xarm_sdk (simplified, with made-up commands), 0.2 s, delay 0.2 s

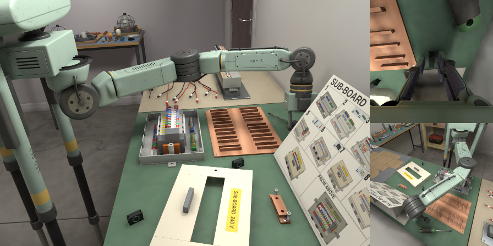R 892 -19 30, -3 -21 -98, 100 -10 0, 29. Base. Camera 546 -808 527, -1 88 -47, 100 -3 -6
arm.set_servo_cartesian([892.0, -19.1, 30.5, -179.7, 12.1, 84.5])
arm.set_gripper_position(205)
base.move(0.0, 0.0, 0.0)

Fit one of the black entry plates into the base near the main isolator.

arm.set_servo_cartesian([892.0, -19.2, 26.6, -179.8, 12.1, 84.5])
arm.set_gripper_position(0)
base.move(-0.2, 0.0, 0.0)
